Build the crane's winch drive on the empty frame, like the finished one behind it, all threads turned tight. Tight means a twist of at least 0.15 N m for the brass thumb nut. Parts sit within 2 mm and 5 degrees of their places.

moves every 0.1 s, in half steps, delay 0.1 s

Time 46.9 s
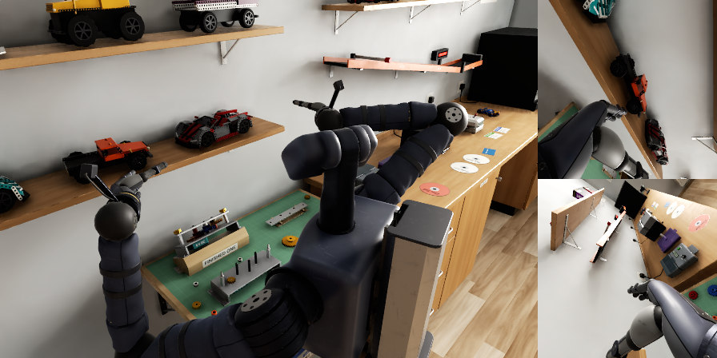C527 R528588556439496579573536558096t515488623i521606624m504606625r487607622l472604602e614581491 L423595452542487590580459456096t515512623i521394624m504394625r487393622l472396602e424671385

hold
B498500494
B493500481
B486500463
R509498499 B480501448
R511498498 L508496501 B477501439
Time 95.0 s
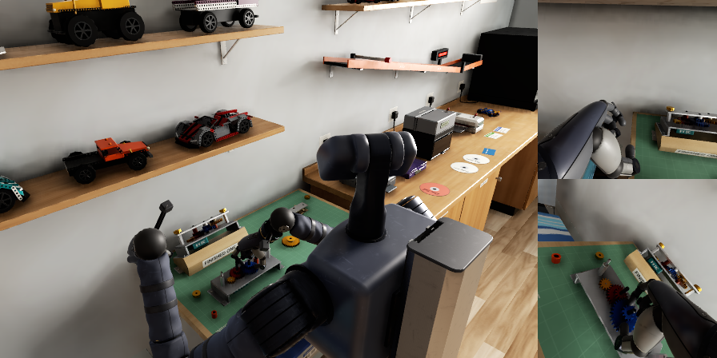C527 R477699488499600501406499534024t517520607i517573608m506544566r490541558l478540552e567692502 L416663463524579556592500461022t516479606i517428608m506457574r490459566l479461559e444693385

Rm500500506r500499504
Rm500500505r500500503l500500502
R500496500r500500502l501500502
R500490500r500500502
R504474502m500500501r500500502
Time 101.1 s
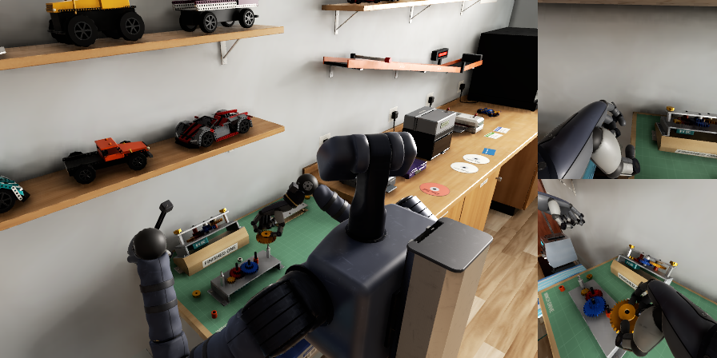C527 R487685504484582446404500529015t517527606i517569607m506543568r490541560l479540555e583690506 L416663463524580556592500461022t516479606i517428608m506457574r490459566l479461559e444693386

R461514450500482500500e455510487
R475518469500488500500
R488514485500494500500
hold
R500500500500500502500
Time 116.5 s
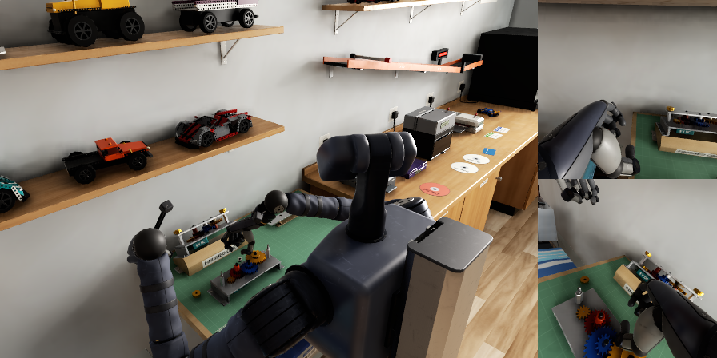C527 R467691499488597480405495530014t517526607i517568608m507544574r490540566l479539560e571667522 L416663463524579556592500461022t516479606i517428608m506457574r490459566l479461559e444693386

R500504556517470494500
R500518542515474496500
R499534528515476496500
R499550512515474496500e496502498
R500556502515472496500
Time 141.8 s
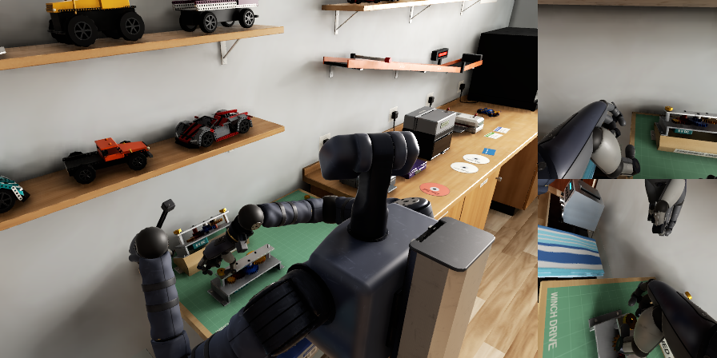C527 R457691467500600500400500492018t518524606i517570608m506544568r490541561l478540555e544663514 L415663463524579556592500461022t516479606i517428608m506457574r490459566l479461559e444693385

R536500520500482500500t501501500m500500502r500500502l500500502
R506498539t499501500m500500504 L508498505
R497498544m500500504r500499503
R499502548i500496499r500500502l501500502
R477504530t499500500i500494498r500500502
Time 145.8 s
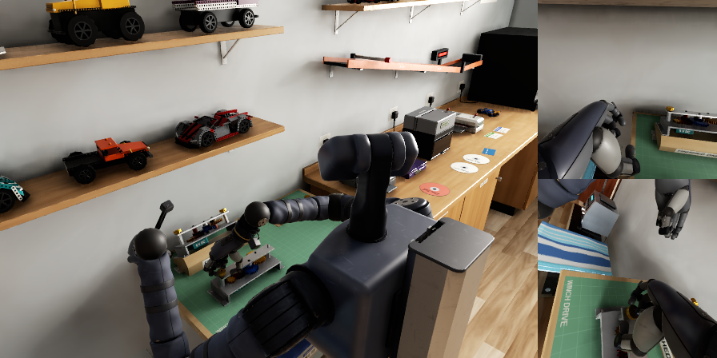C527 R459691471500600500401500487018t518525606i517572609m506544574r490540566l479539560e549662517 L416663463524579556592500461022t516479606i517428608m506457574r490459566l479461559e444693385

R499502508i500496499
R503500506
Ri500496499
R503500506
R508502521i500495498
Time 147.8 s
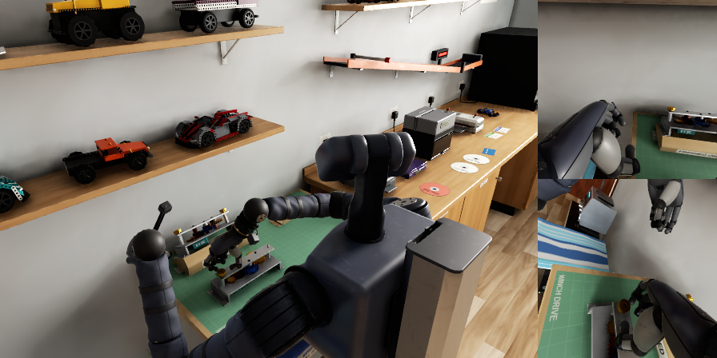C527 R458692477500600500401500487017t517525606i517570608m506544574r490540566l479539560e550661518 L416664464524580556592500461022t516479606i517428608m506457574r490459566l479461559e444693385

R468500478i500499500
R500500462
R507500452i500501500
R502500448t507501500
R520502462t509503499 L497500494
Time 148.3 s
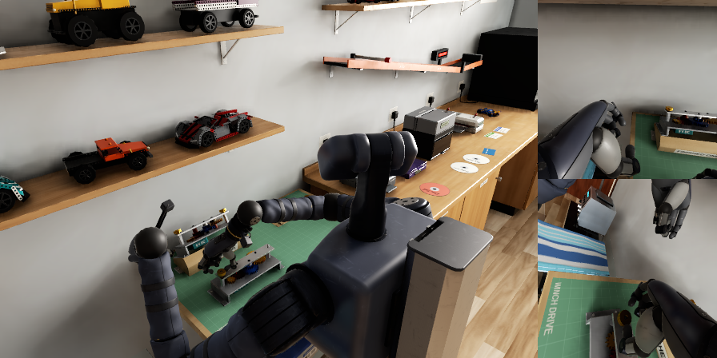C527 R455691469500600500401500487020t514522608i517569608m506544574r490540566l479539560e544662515 L417663464524580556592500460022t516479606i517428608m506457574r490459566l479461559e444693386

R543502488t506504498
R532500521t501501499
R506498541t498500500 L507498507
R497498544
R499500548i499496499
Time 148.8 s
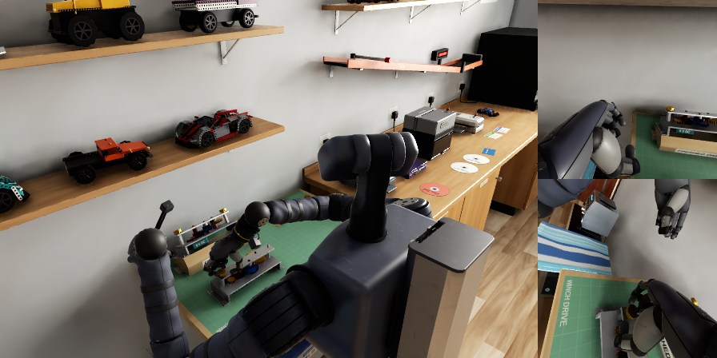C527 R459691473500600500401500487019t518525606i517574609m506544574r490540566l479539560e550662518 L416663463524579556592500461022t516479606i517428608m506457574r490459566l479461559e444693385

R477504530i500494498
R451504507i500495499
R468500478i500499500
R500500462
R507500452i500501500
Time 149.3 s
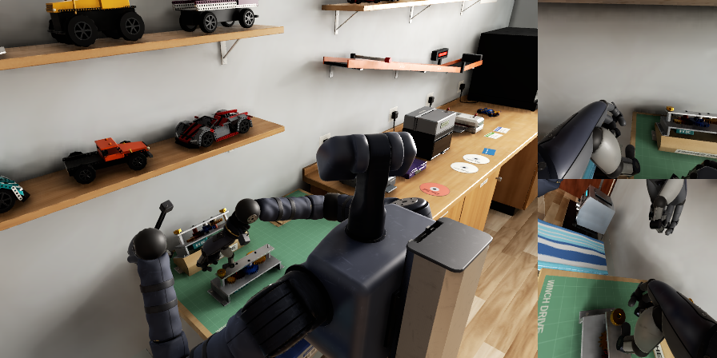C527 R454692474500600501401500488017t511524606i517569607m506544574r490540566l479539560e546661516 L416664464524579556592500461022t516479606i517428608m506457574r490459566l479461559e444693386

R502500448t507501500i500501500
R520502460t509502499e504502500 L497500494
R541502488t506503498
R530500521t501501499
R506498541t499500500
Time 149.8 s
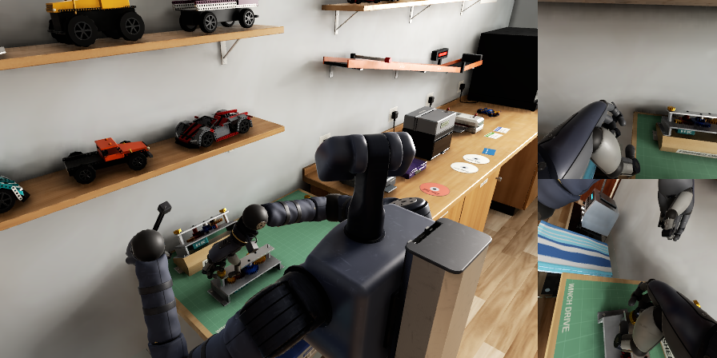C527 R460692469500600500401500487017t519525606i517570608m506544574r490540566l479539560e549662517 L416663463524579556592500461022t516479606i517428608m506457574r490459566l479461559e444693385

R499498544t498500500
R501502548i499496499 L498502502
R476504532i499494499
R453504509
R468500478i500499500
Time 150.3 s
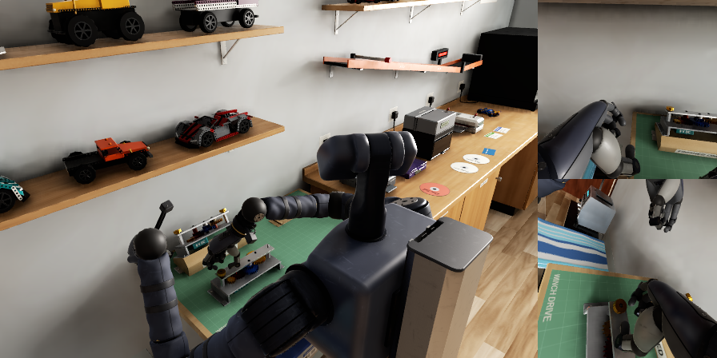C527 R455692477500600500401500487017t517525606i517569608m506544574r490540566l479539560e548661517 L416663464524580556592500461022t516479606i517428608m506457574r490459566l479461559e444693385

R498500460i500501500 L496500496
R505500452
R503500448t507500501
R527500453t510500501 L501498494
R554500465t516499501 L497498490
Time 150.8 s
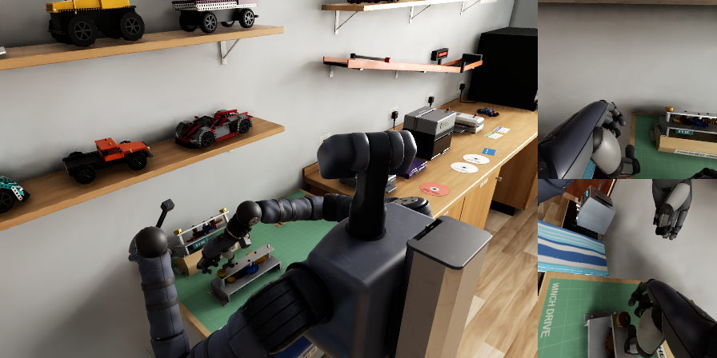C527 R456692470500600500401500487017t507524607i517569608m506544574r490540566l479539560e546662515 L416664465524580555592500460022t516479606i517428608m506457574r490459566l479461559e444693386

R534498498t516500499
R501498532t503500499
R491502531t498500500 L501502508
R493502523
R500502516
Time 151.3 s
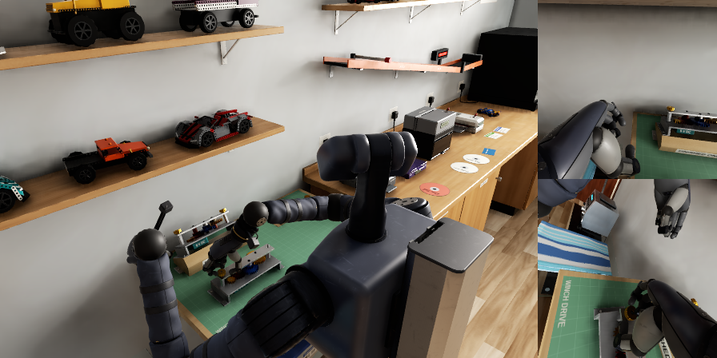C527 R459692471500600500401500486018t518524606i517571608m506544574r490540566l479539560e549662517 L416663463524579556592500461022t516479606i517428608m506457574r490459566l479461559e444693385

Rt499500500i499498500
R504500504
R502500502i500496500
Ri500496499 L500500500
R506502515i500496499
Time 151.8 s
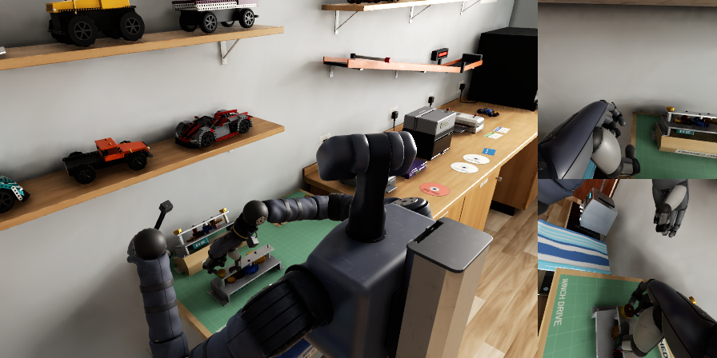C527 R459691472500600500401500487018t517524606i517571608m506544574r490540566l479539560e549662517 L416663463524579556592500461022t516479606i517428608m506457574r490459566l479461559e444693386

R513502532i500496499e523492514
R491502531i500495499
R456506515i501493498
R459502488i500499499
R494500465i500501500
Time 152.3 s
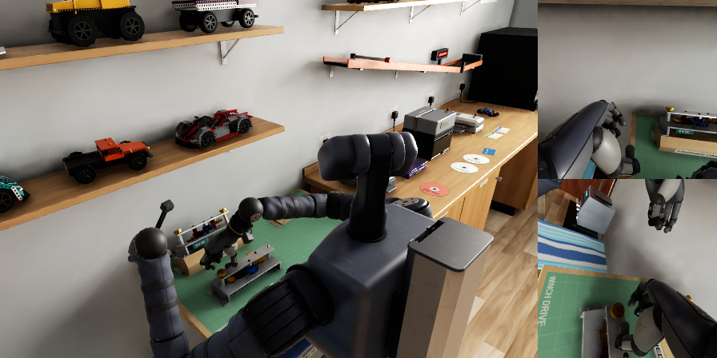C527 R453692476500600500401500487017t516524606i517567607m506544574r490540566l479539560e546661516 L416664464524580556592500461022t516479606i517428608m506457574r490459566l479461559e444693386

R509498457i500503501
R500500448
R515500451t509501500 L501498494
R546500465t512502499
R539500496t513502498 L497500492
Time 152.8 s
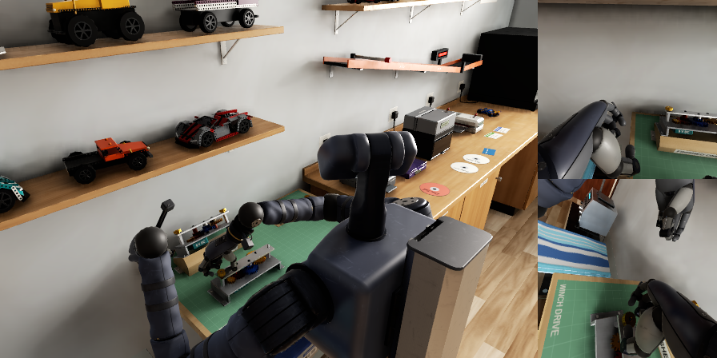C527 R459692467500600500401500487017t517525606i517570608m506544574r490540566l479539560e547662516 L416663463524579556592500461022t516479606i517428608m506457574r490459566l479461559e444693386

R509498531t503500500
R497500546t499500500 L503500508
R502500553i499500500 L500502504
R482502554t498500500i497500500 L498502504
R448504549i496497499 L501502510
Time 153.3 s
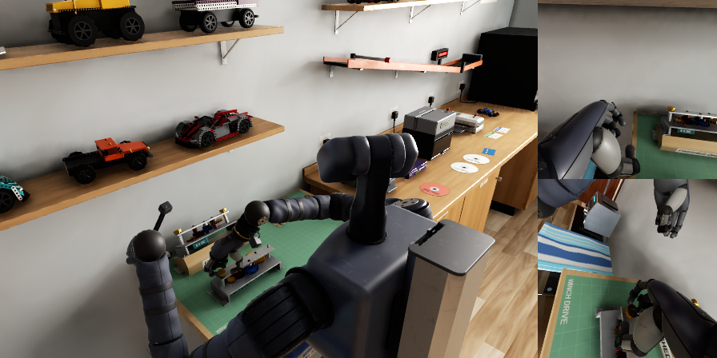C527 R458691473500600501401500485018t517525606i518572608m506544574r490540566l479539560e550662518 L416663462524579556592500461022t516479606i517428608m506457574r490459566l479461559e444693385

R459504510
R495500467i500499500
R507496448e489500493 L499496490
R500498444e475496487
R519498452t509499501e494504495 L502498496
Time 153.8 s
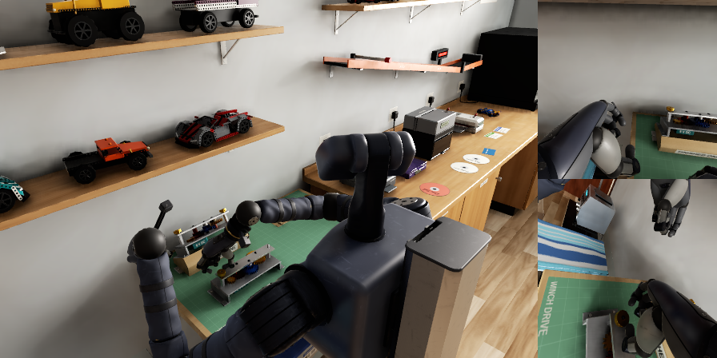C527 R453692472500600501401500488017t503525606i517569608m506544574r490540566l479539560e545661515 L416663464524580555592500460022t516479606i517428608m506457574r490459566l479461559e444693386

R550498463t516500500
R542496480t521497501
R500494516t513499500
R479498528t501500500
R486504519t496500500 L497506508
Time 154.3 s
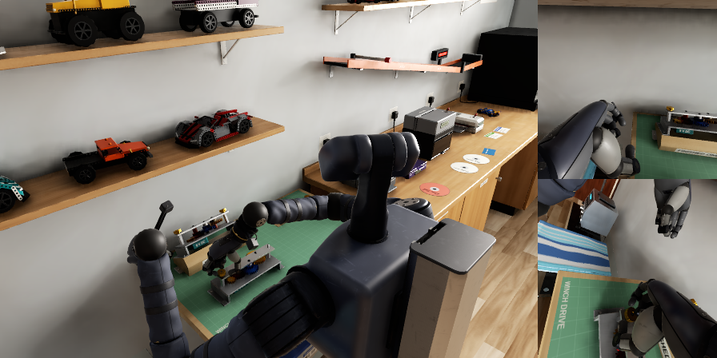C527 R457692472500600500401500487017t520524606i517569608m506544574r490540566l479539560e548661517 L416663463524580556592500461022t516479606i517428608m506457574r490459566l479461559e444693385

hold
R502498498
hold
hold
L498500500
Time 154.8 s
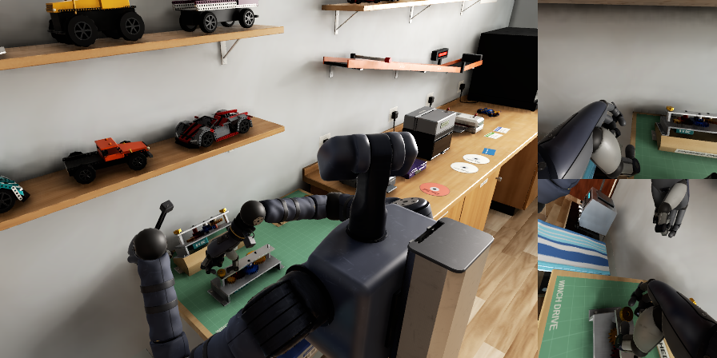C527 R457692472500600500401500487017t517525606i517569608m506544574r490540566l479539560e548661517 L416664463524579556592500461022t516479606i517428608m506457574r490459566l479461559e444693385

R500500500
hold
R500500500
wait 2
Rt501505500i501495500
hold
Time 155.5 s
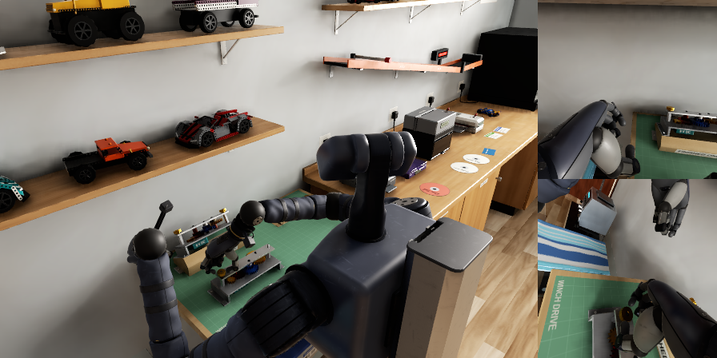C527 R456692472500600500401500487017t517525606i517569608m506544574r490540566l479539560e548661517 L416663463524579556592500461022t516479606i517428608m506457574r490459566l479461559e444693385

Rt500504500i500495500
Rt499498500i500495500
Rt500502499i501495498l500500499
Rt501510495i502489494m500500497r500500497l500500497
Rt502518492i503485490
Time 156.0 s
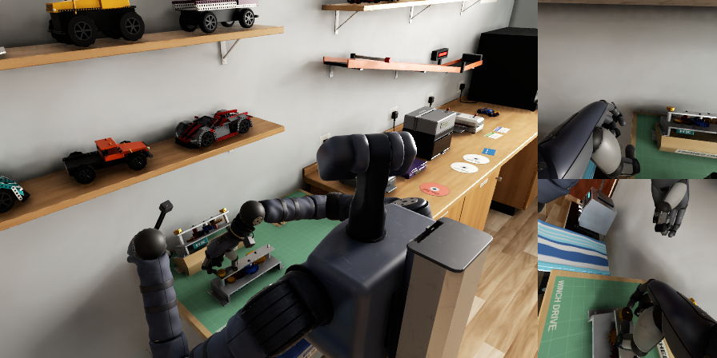C527 R456692472500600500401500487011t517527606i518563608m506543573r490540565l479539559e548661517 L416663463524579556592500461022t516479606i517428608m506457574r490459566l479461559e444693385

Rt502518492i503485491m500500497r500500497
Rt502519491i504482490m500500497r500500497l501501498
Rm500500497l501501498
Rm500500497r500500497l501501498
Rm500500497r500501497l500500498
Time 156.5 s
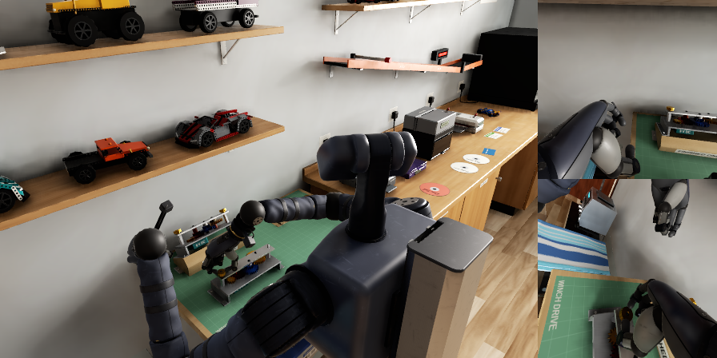C527 R457692472500600500401500487011t517528607i517564608m506544568r490540561l479540555e548661517 L416663463524579556592500461022t516479606i517428608m506457574r490459566l479461559e444693385

hold
R500502500500504500500m500500497r500501497l500500498
R504500500500518500500
R506500501500532500500
R506502501500538500500m500501498r500501499l500501498
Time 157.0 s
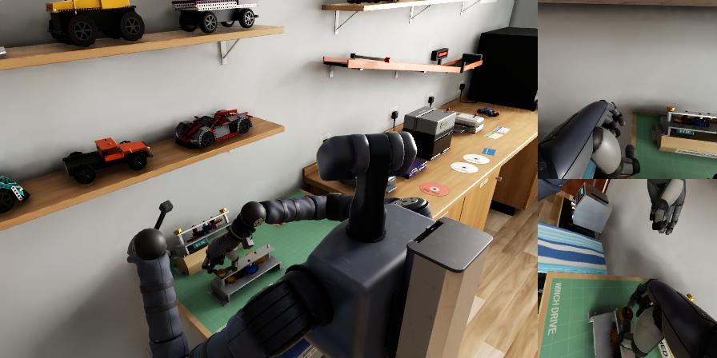C527 R457692472500600500400500500010t515529607i518564608m506544564r490541557l479541552e547662516 L416664463524579556592500461022t516479606i517428608m506457574r490459566l479461559e444693385

R506502501500538500500
R506500503500538500500
R506502503500538500500
R506502503500538498500
R506502503500540498500t509518491r499501499e477500486
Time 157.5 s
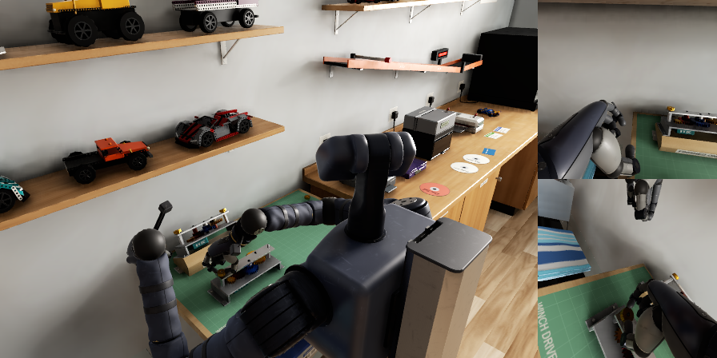C527 R457691472500600500406500533010t511529606i518564608m506545563r490542556l478541551e542664512 L416663463524579556592500461022t516479606i517428608m506457574r490459566l479461559e444693385

R506502503500540500500
R506502503500536500500
hold
R506502503500508498500t511518490
hold
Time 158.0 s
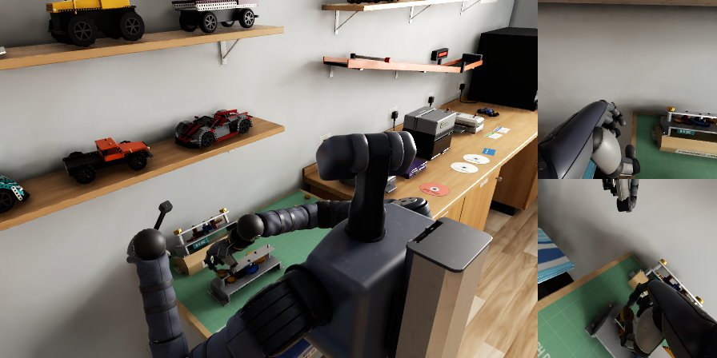C527 R457691472500600500415500552010t511529607i519564608m506545563r489543556l478542551e538664510 L416664463524579556592500461022t516479606i517428608m506457574r490459566l479461559e444693385

hold
R504502504500504500500t508512495i501487494
Rt502503499i500497499
R501502506t500499500i500501500
Rt499497500i500503500
R502502504t499496500i500504500
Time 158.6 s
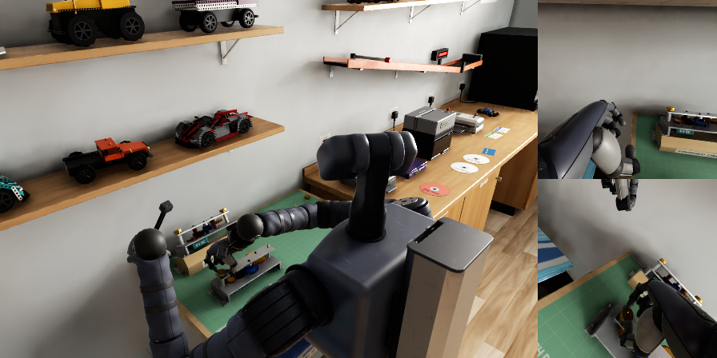C527 R457691472500600500416500554012t512528607i519565608m506545563r489543556l478542551e538664509 L416663463524579556592500461022t516479606i517428608m506457574r490459566l479461559e444693385

Rt499495500i499506500m500500501r500499501l500500501
Rt503497500i499504500m500499506r500498504l500499504
Rt505499500i499502499m500498507r500499503l500499503
R500498498t505500500i499500499m500499507r500499506l501498505
R500498496m500500506l501500503
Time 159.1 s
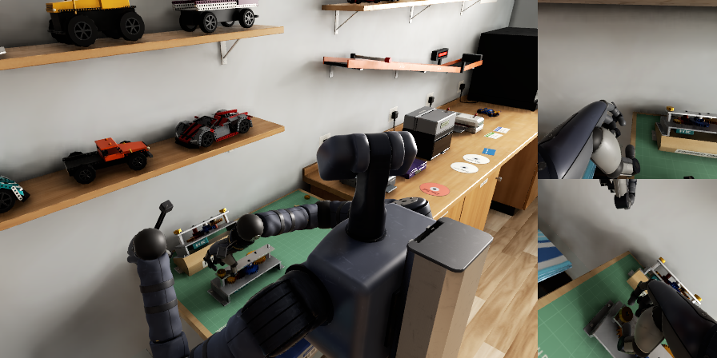C527 R457692472500600500416500554018t515524607i517570608m506543570r490541561l478540555e538664509 L416663463524579556592500461022t516479606i517428608m506457574r490459566l479461559e444693385

Rr500500504l500500503
Rt501500500r500500502l500500502
Rm500500501r500500502
Rl501500501
R505490511t500498500i499501500r500500502l501500501
R515474528500502500500
